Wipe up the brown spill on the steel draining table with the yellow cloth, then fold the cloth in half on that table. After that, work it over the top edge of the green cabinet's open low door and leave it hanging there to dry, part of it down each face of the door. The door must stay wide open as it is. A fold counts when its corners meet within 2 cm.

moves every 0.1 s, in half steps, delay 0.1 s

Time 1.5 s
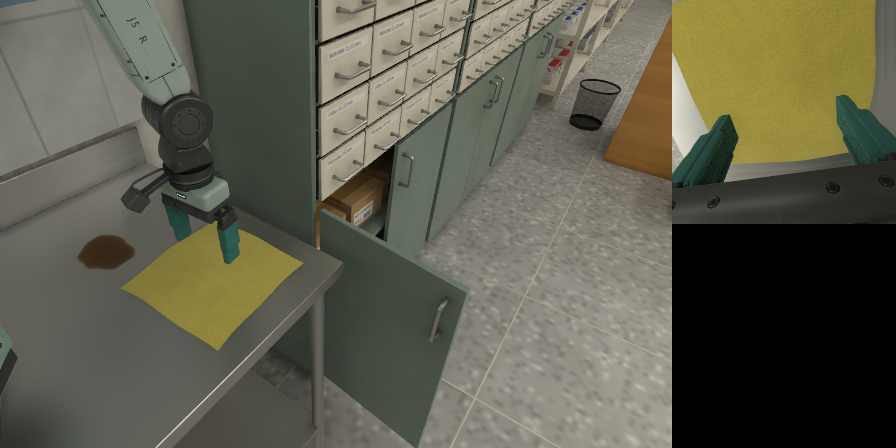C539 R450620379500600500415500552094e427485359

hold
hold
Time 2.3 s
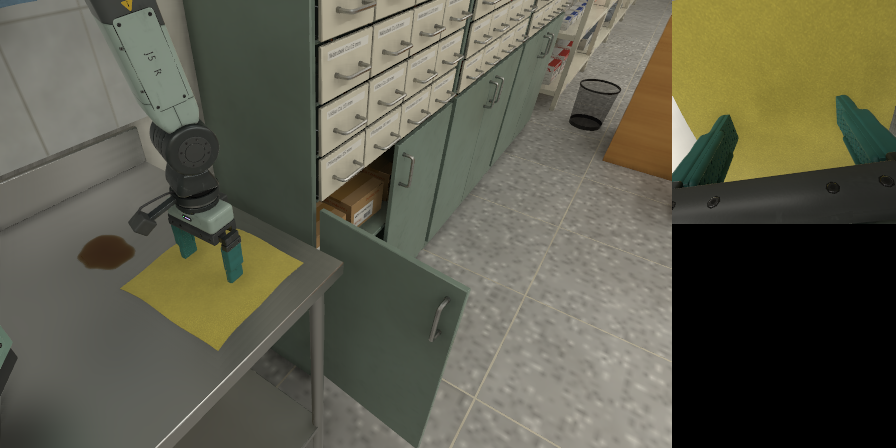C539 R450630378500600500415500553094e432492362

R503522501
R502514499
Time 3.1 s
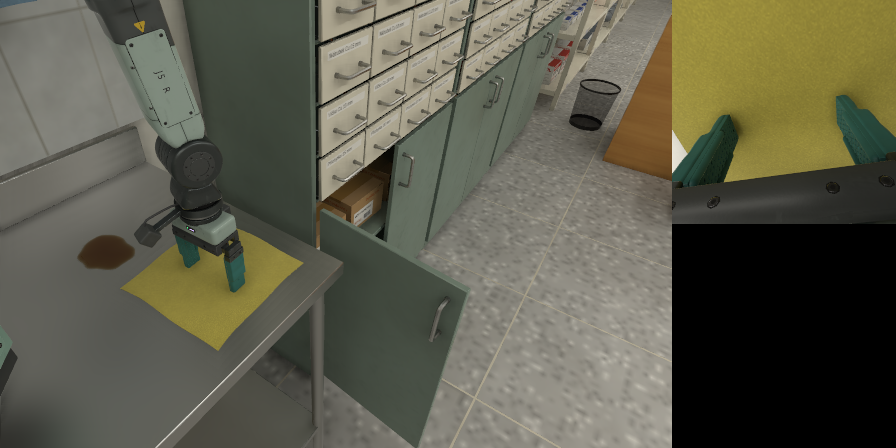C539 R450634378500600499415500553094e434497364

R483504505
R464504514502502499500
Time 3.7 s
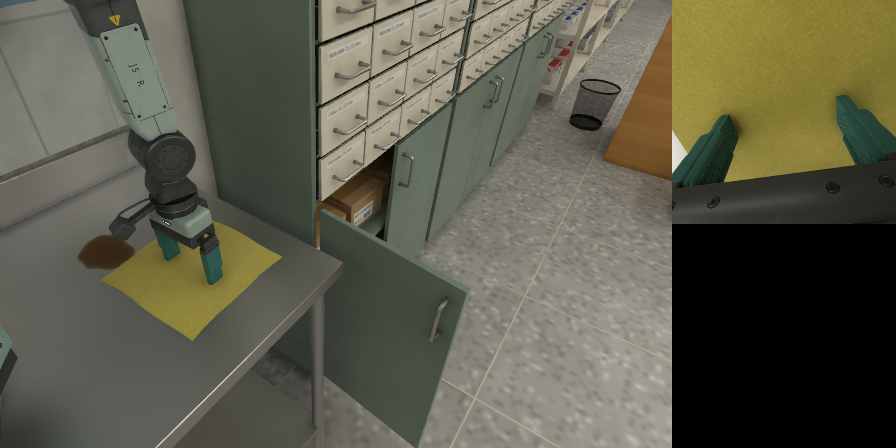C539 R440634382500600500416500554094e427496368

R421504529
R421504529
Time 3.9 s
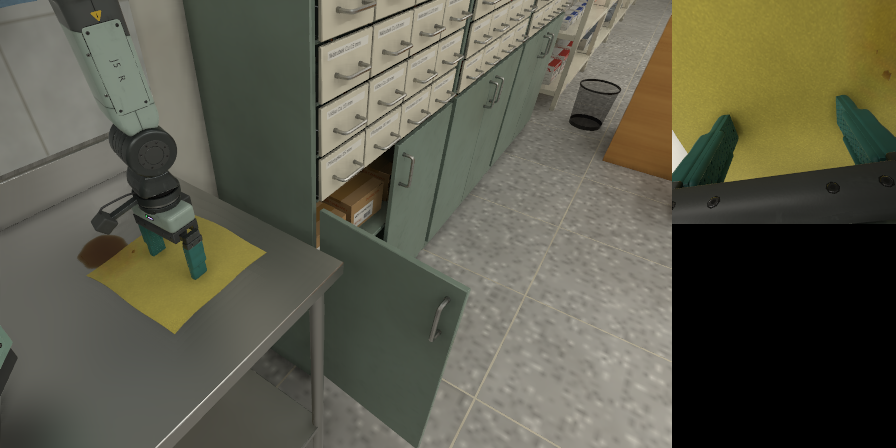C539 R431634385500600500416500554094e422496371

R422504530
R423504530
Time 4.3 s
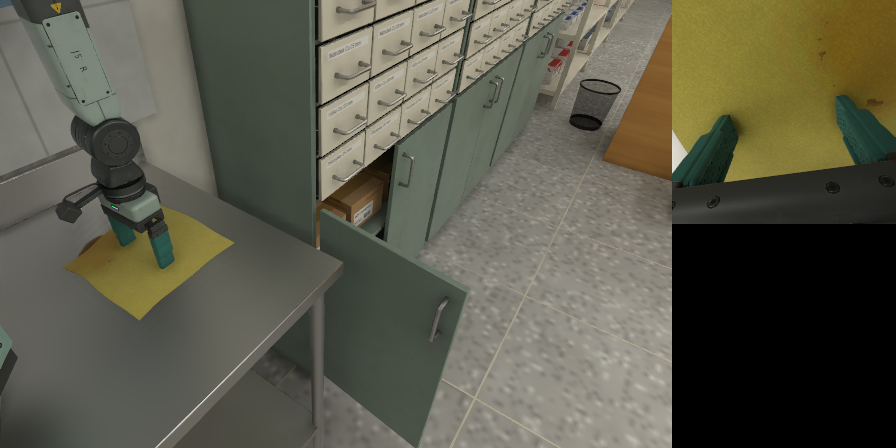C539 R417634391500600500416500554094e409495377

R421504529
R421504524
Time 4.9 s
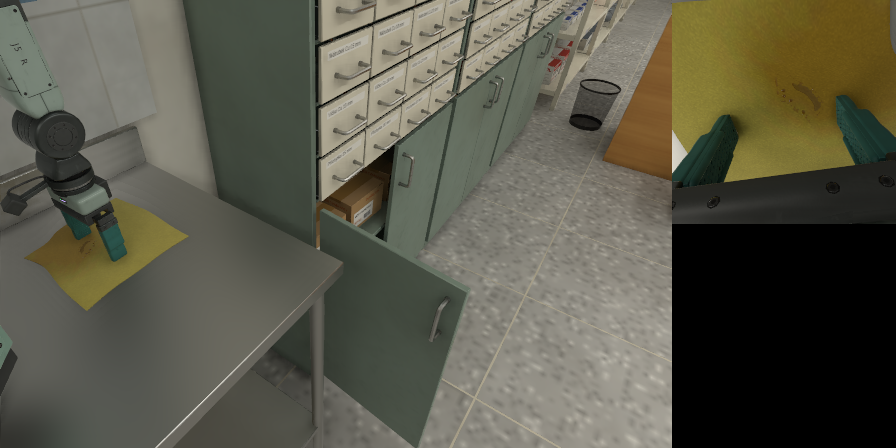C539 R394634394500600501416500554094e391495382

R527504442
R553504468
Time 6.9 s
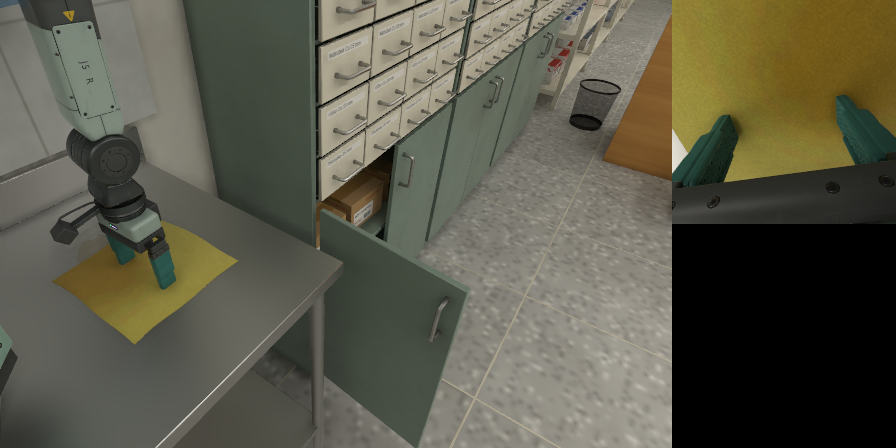C539 R421634379500600500416500554094e419494373

R581504481
R580504482
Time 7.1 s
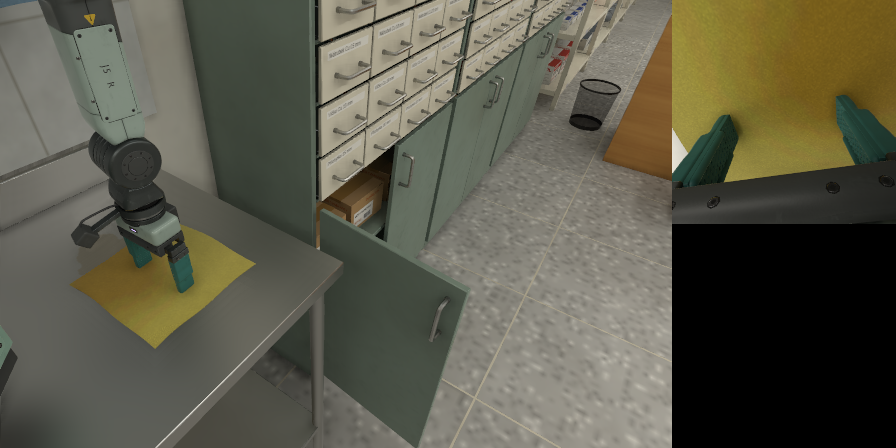C539 R431634377500600500416500554094e424495369

R581504481
R580504482
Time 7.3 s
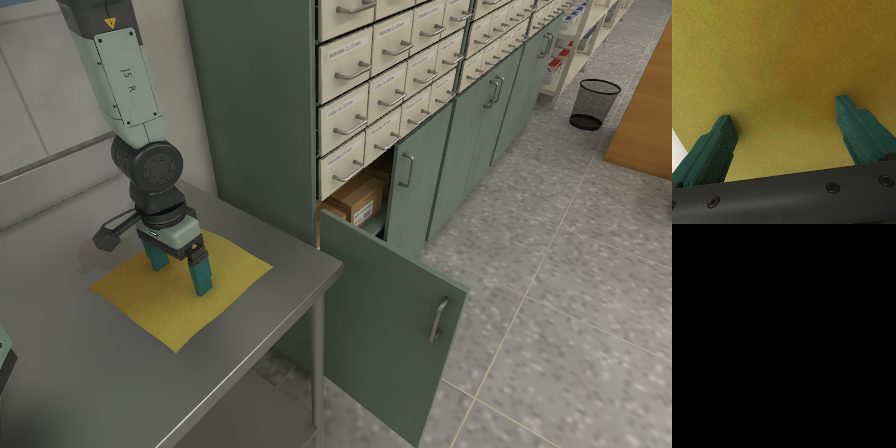C539 R437634375500600500416500554094e429495366

R581504481
R579504480
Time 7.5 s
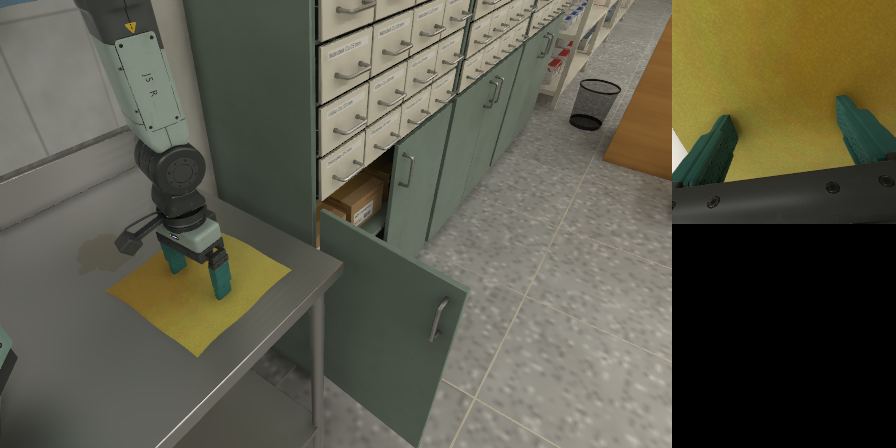C539 R447634373500600500416500554094e434496362

R579504480498502501500
R578504483
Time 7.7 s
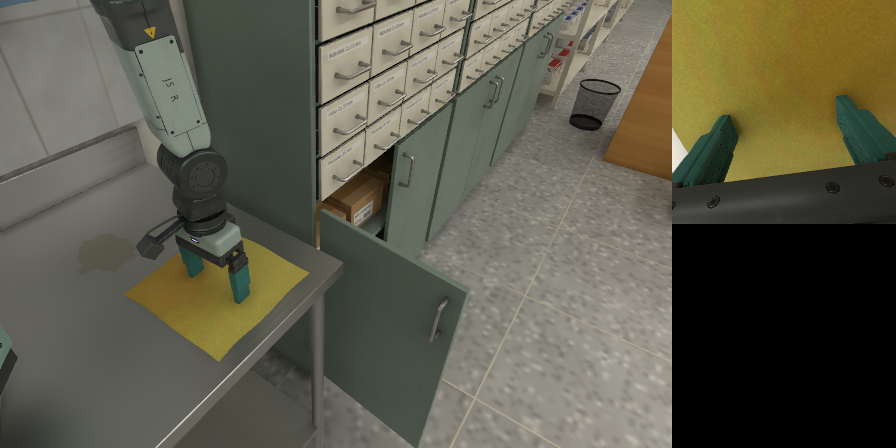C539 R453634372500600500416500554094e439496359

R563504485500500500500
R547504488
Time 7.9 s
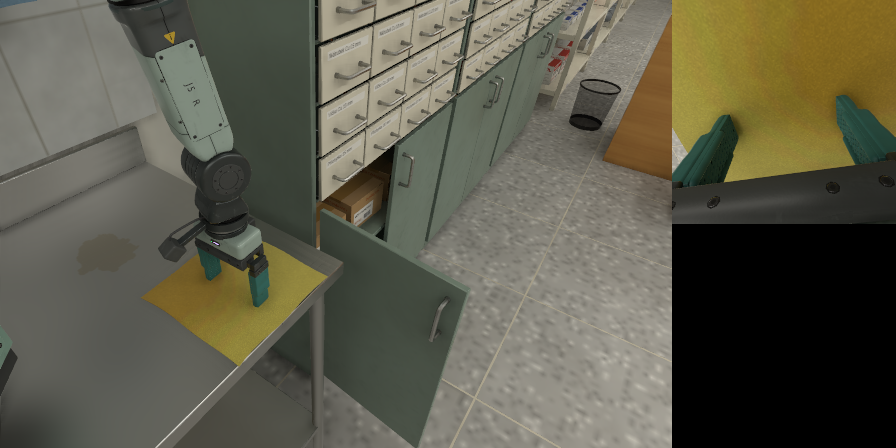C539 R463634370500600499416500555094e442498356

R525504493
hold
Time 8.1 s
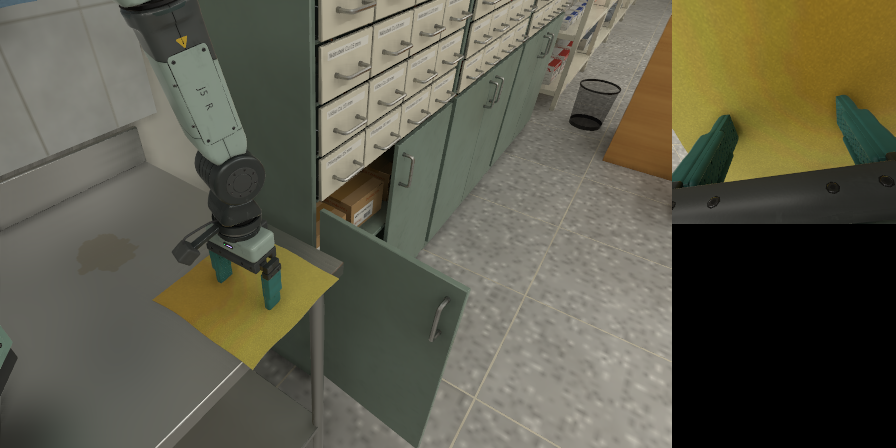C539 R467634369500600500416500555094e445498354

hold
hold
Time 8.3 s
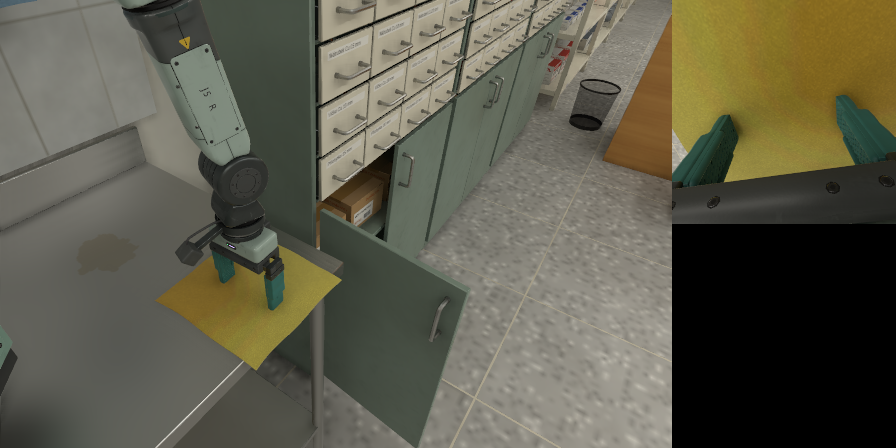C539 R467634369500600500416500555094e445499353

R508484494501500502497
R517468490505500507490
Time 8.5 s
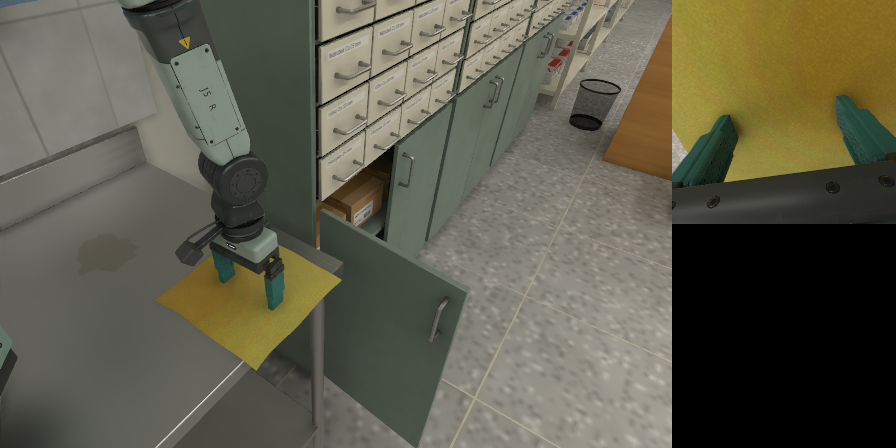C539 R467634369500600500416500555094e445499353

R532470484515502524486e554492410
R542486477527502541483e588526367
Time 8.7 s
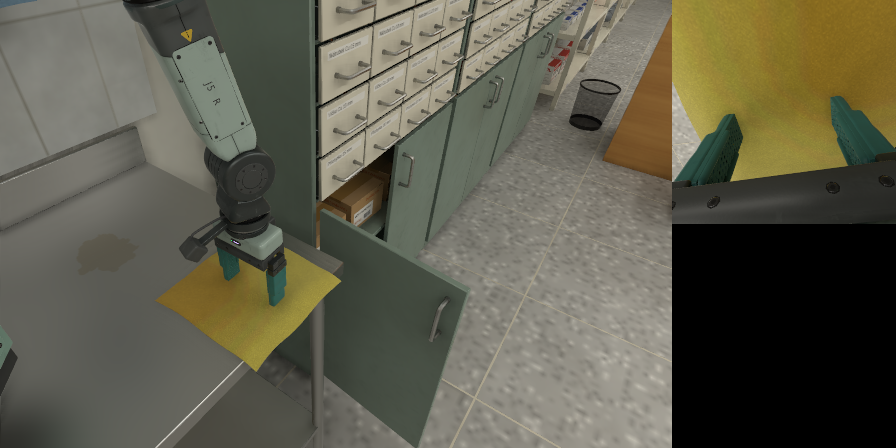C539 R469630367496600502416496555080e447496349

R555492471533502549500e599558344
R558494472536502552488e586582354
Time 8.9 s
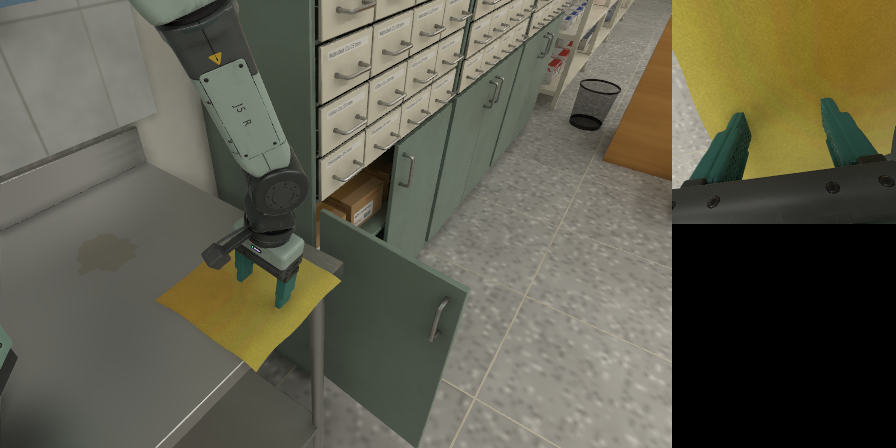C539 R474629365481597512419477554067e455498337

R561492471537504554500
R560492471537504554488
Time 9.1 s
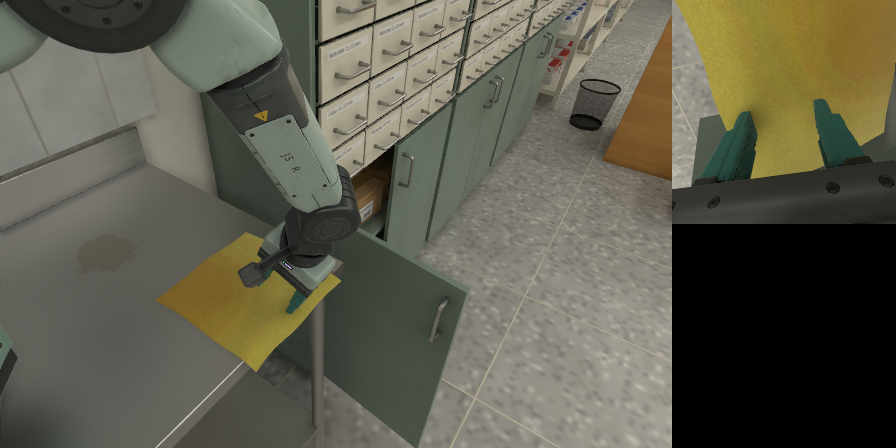C539 R480629362464590524426456550055e464506322

R560496471536504552500
R549504476534502548500
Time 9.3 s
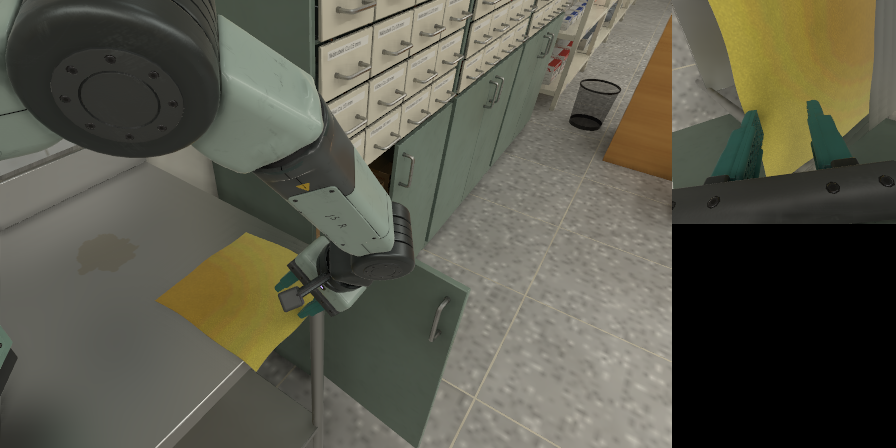C539 R487628359448577536437437544043e470518312

R528522485526502534500
R505538496515500520500
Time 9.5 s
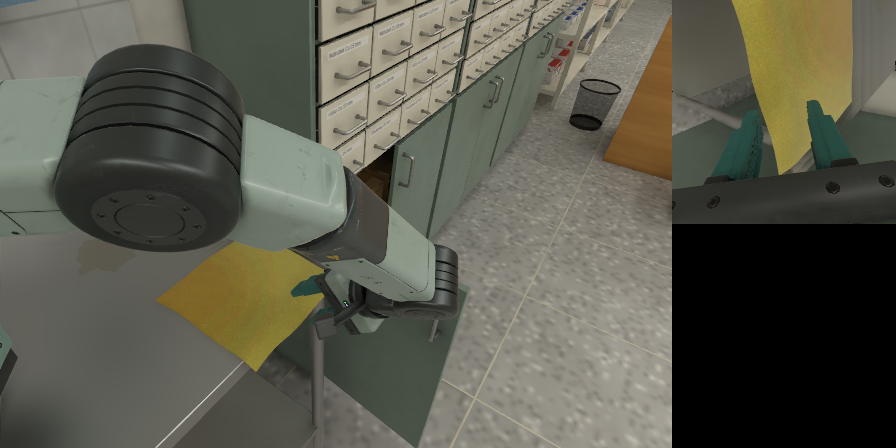C539 R492628356437563545448423537043e473533307

R483538512506500508500
R472530521502500504500
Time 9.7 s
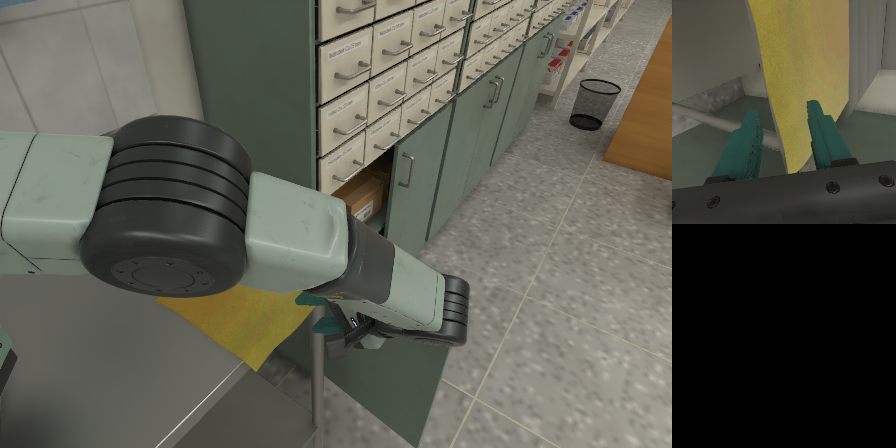C539 R492632356434558547452419533043e473544306

R470514522
R475504518500500500491
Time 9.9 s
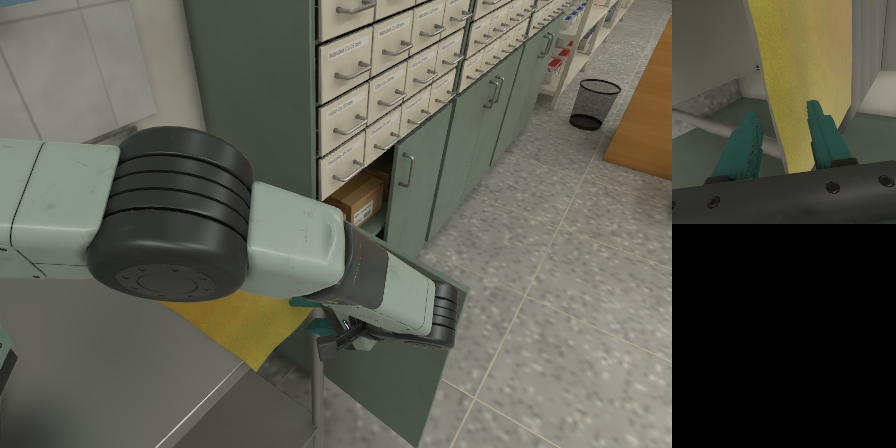C539 R489635359433557547453418533043e472546307

R487492510
R497486503500500500474
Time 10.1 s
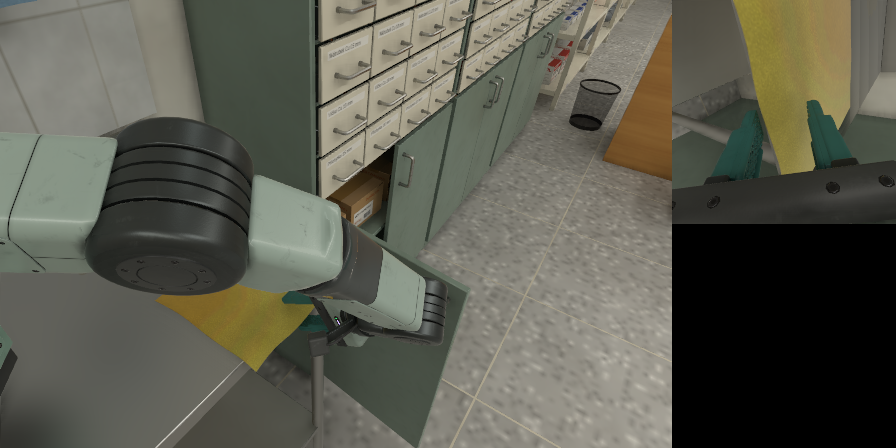C539 R486635360433558547453418533043e473545307

R504486498
R507490495500500500460
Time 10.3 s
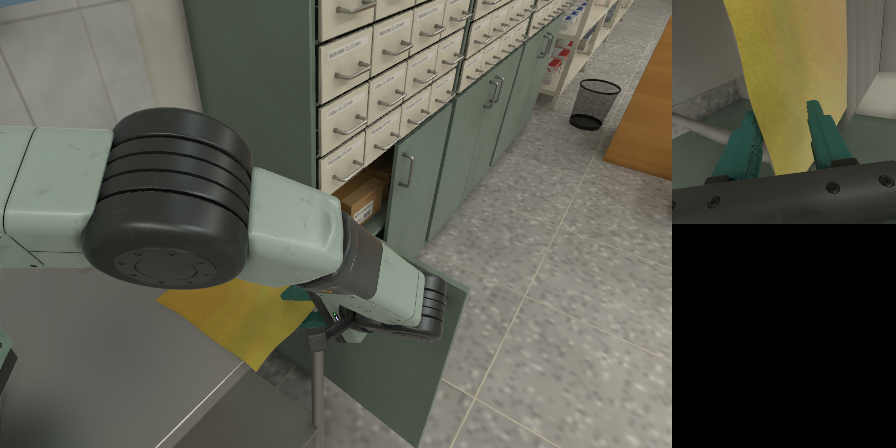C539 R486633360433557547453418533043e473543307

R510494493500500500460
R509500491500500500471
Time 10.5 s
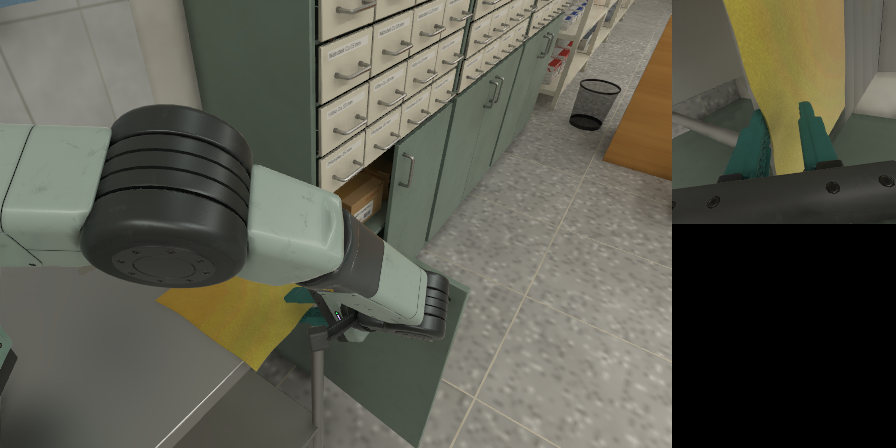C539 R487633360433557547453418533022e473543307

R507500495
hold
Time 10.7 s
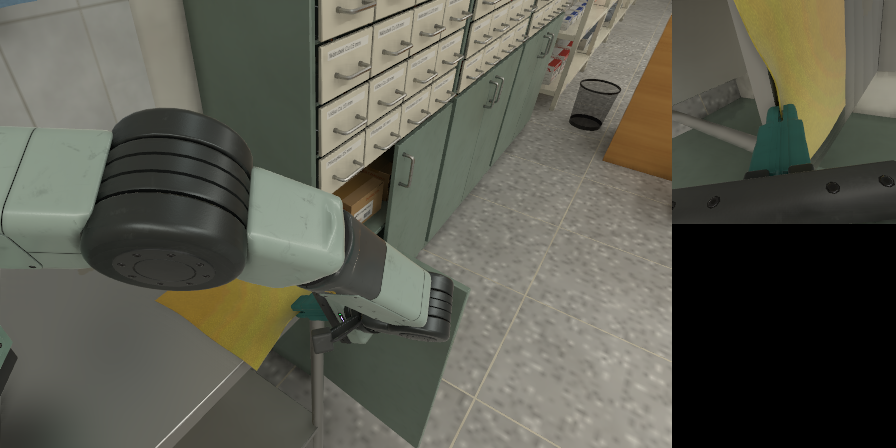C539 R488632359433557547453418533002e473543307

R502498499
hold
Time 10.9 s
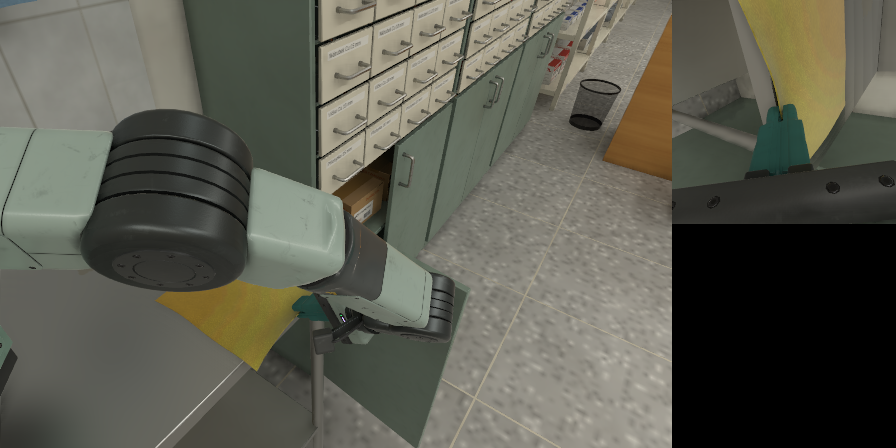C539 R488632359433557547453418533002e473543307

hold
hold
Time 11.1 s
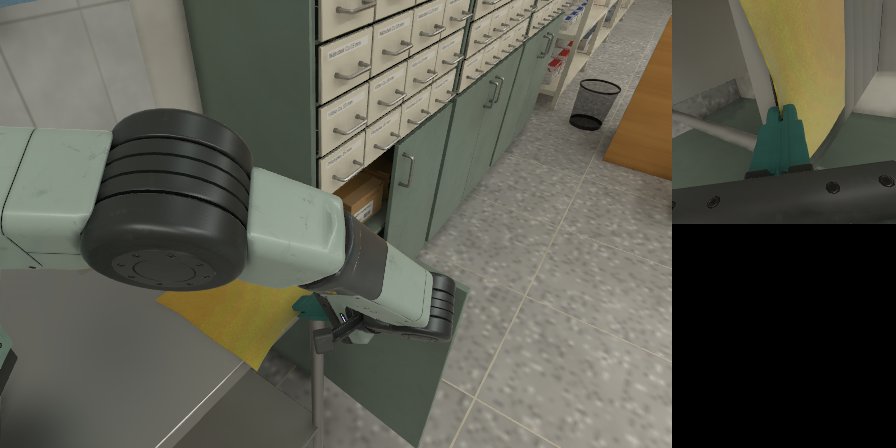C539 R488632359433557547453418533002e473543307

hold
hold
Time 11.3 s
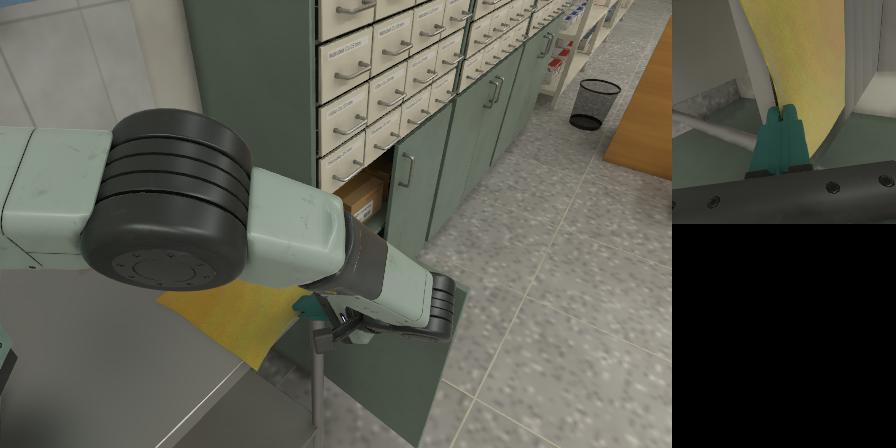C539 R488632359433557547453418533002e473543307

R497494503489500485500
R495488504478500470500
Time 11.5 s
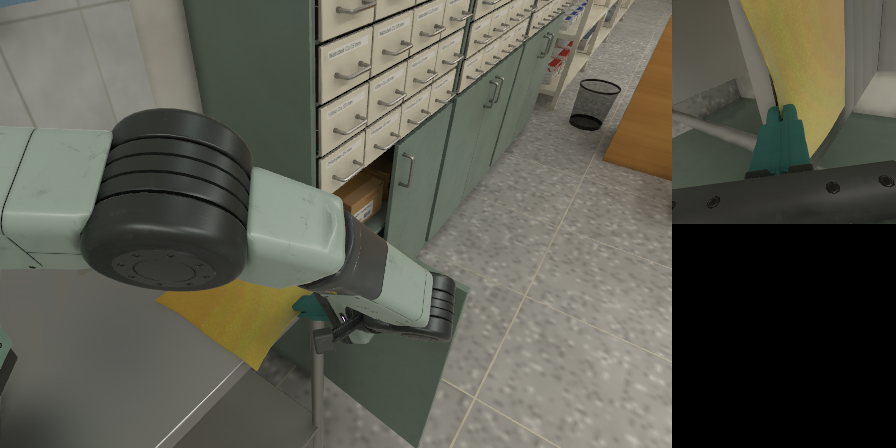C539 R488632359434558547453419534002e473543307

R497480503471500458500
R496480502469500455500
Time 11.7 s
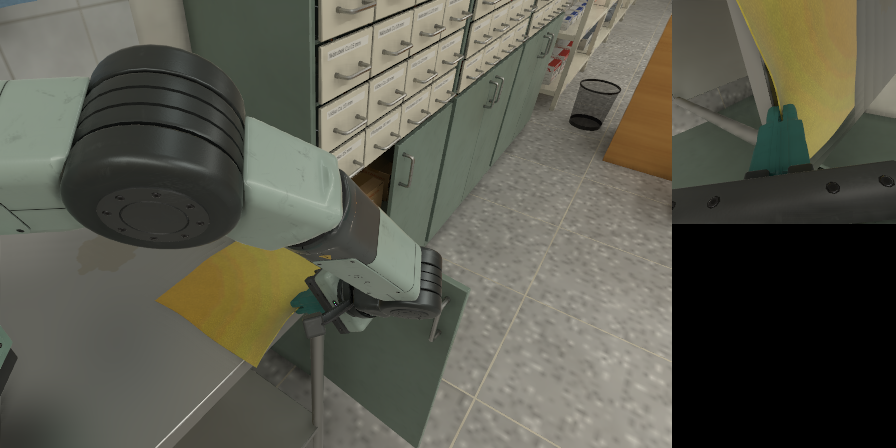C539 R488631360442570541443429541002e472534308

R493474505466500454500
R491474504467500456500
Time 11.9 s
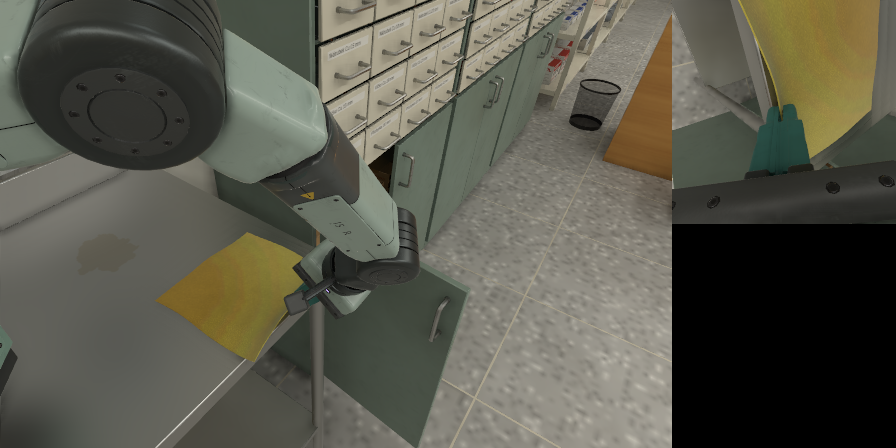C539 R487628360454583533432444548002e470520311

R489468509466500454500
R483464512467500456500
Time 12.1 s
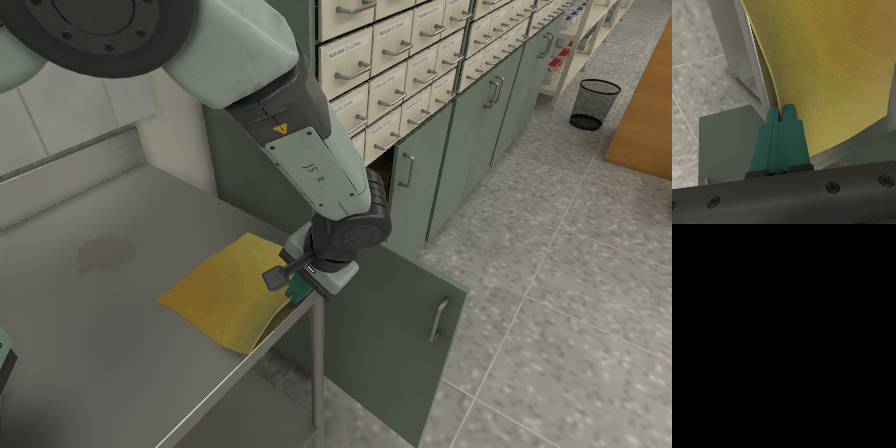C539 R486626360469592522425462554002e466508318

R470456522471496460500
R457456530479494468500
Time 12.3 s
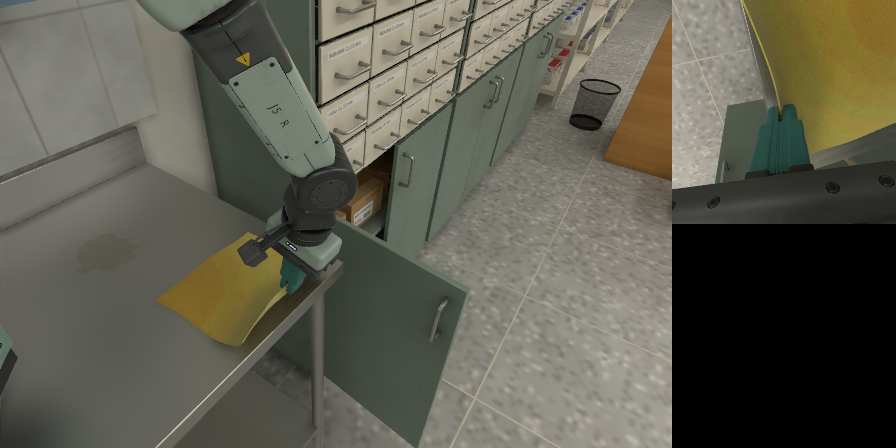C539 R485623362480597514421476556002e459498328

R431462546488488483500
R408476558497484497500
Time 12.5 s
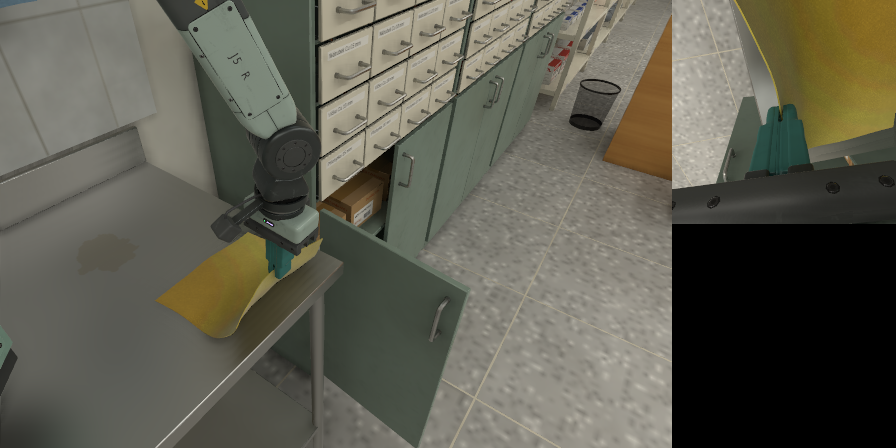C539 R479617366494600505417492556002e450490337

R399506564499486498500
R406536559495494493500
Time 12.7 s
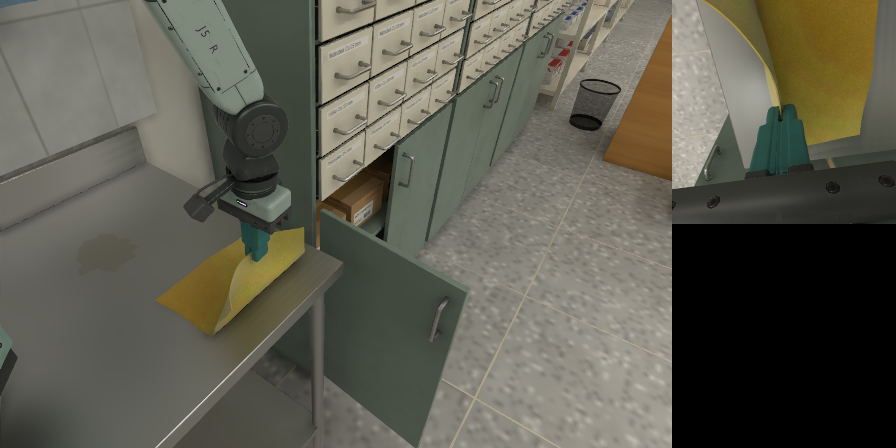C539 R469615372494600504414493550002e443486343

R426554546486506482500
R451556533480516470500
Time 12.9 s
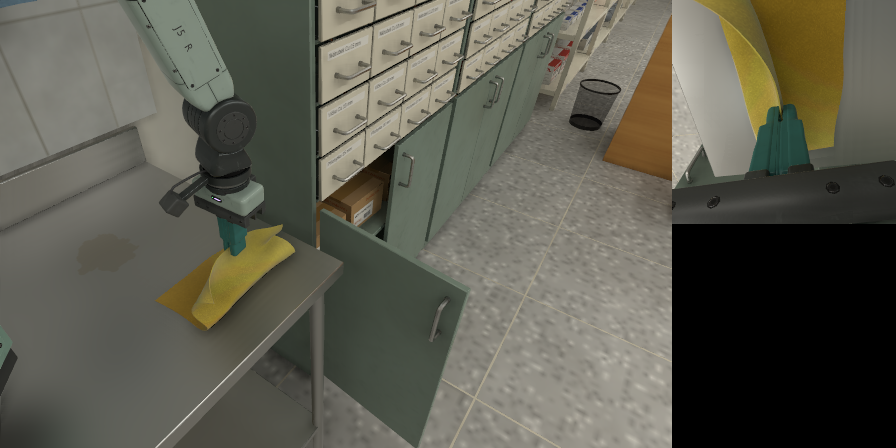C539 R459620378497600501413497550002e438486350

R472546521481518467500
R482534514483516471500
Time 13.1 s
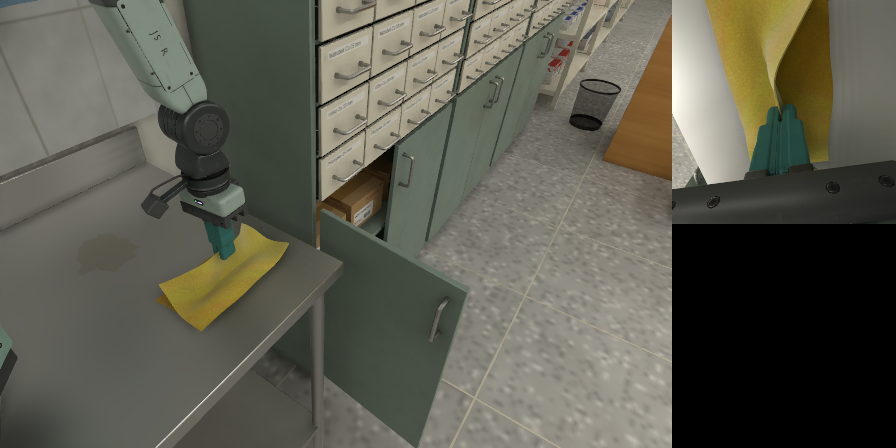C539 R455626381508599493417510555002e428490364

R492518508490510483500
hold
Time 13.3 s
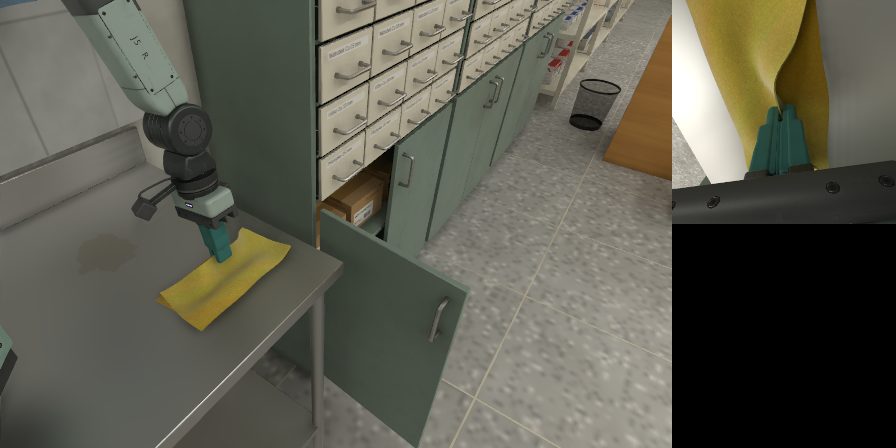C539 R453629382517598487421521558002e416495374

hold
hold
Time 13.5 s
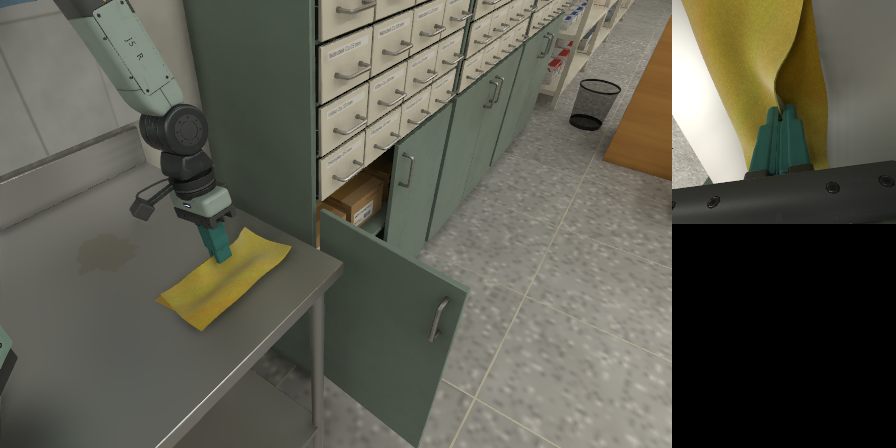C539 R453629382518598487422522559002e413497377

hold
R501506497498500501514
